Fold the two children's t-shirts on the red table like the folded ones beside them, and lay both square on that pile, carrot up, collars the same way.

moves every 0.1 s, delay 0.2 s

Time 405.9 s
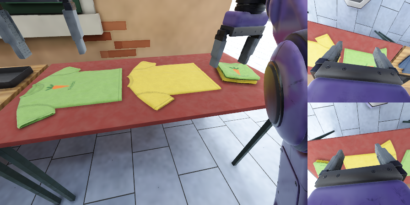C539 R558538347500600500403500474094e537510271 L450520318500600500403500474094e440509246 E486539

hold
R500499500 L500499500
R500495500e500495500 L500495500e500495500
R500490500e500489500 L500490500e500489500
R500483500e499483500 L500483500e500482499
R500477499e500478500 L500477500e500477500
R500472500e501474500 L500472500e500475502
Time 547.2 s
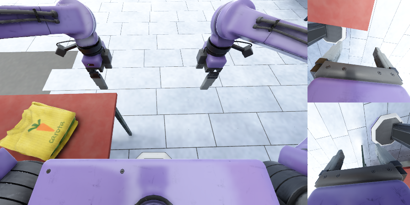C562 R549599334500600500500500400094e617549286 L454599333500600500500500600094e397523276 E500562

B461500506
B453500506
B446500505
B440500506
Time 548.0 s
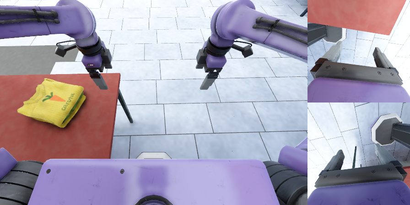C562 R549599334500600500500500400094e617549285 L454599334500600500500500600094e396523276 E500562

B427499503
B428499502
B430499501
B434499501
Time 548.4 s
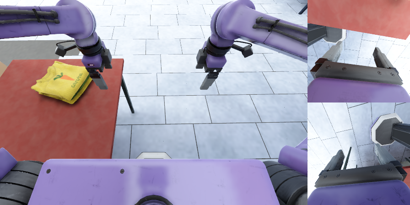C562 R549599334500600501500501400094e617549289 L454599334500600500500500600094e397523280 E500562

B438499500
B444499500
B451499499
B460499499
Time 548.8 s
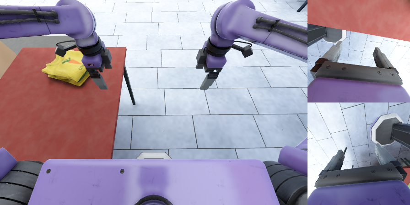C562 R549599334500600501500501400094e617550286 L454599334500600501500499600094e397523276 E500562

B468500499
B477500499
B486500499
hold
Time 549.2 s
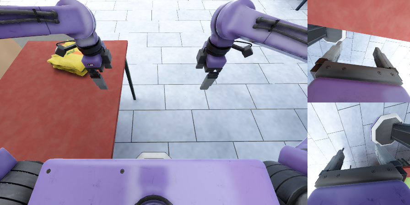C562 R549599334500600501500501400094e617550288 L454599334500600501500499600094e397523278 E500562

B499500504
B501500511
B500500519
B500500526
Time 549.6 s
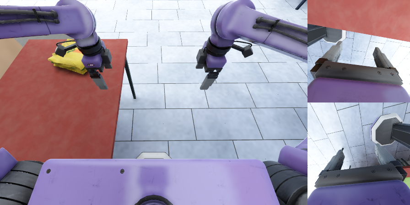C562 R549599334500600501500501400094e617549285 L454599334500600500500500600094e397523276 E500562

B500500533
B500500539
R499500501 B500500545
L499500500 B500500551
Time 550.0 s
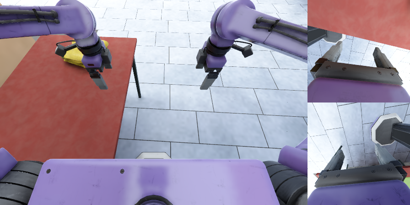C562 R549599334500600501500501400094e617549286 L454599334500600500500500600094e397523276 E500562

B500500556
B500500561
R499500500 B500500566
B500500572
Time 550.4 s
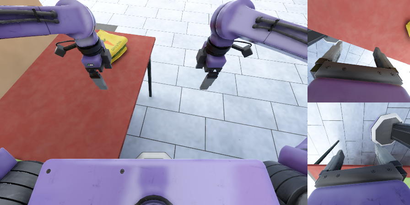C562 R548599334500600501500501400094e618549283 L454599334500600500500500600094e398523278 E500562

L499500500 B500500576
B500500579
B500500581
B500500584
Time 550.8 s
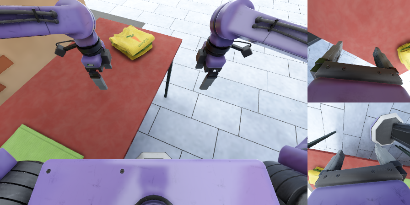C562 R548599334500600501500501400094e617549286 L453599334500600500500500600094e396523276 E500562

B500500586
B500500588
B500500589
B500500590
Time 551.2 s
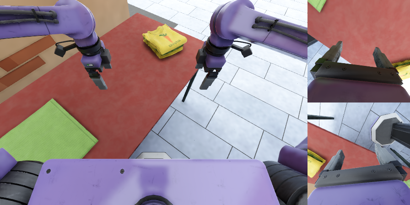C562 R548599334500600500500500400094e619549282 L453599334500600500500500600094e398523279 E500562

B500500589
L500500499 B500500588
B500500587
B500500585
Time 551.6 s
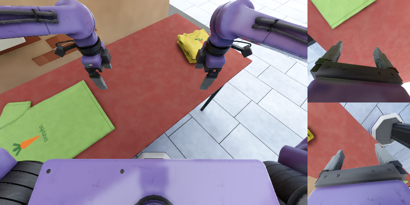C562 R548599334500600500500500400094e619549282 L453599334500600500500500600094e398523279 E500562

B500500582
B500500579
B500500576
B500500572
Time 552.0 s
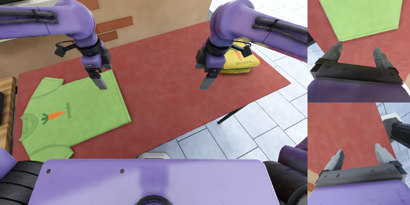C562 R548599334500600500500500400094e617549286 L453599333500600500500500600094e396523275 E500562

B500500567
B500500562
L501500500 B500500557
B500500551
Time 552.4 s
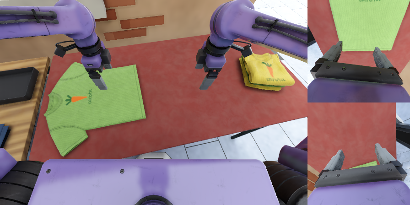C562 R548599334500600501500501400094e619549283 L453599333500600500500500600094e397523278 E500562

B500500545
B500500539
R501500499 B500500533
L501499500 B500500526
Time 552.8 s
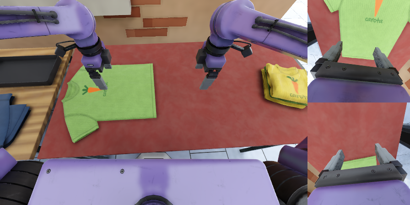C562 R548599334500600501500501400094e617549286 L454599334500600500500500600094e396523276 E500562

B500500518
B500500511
R501500500 L501500501
hold
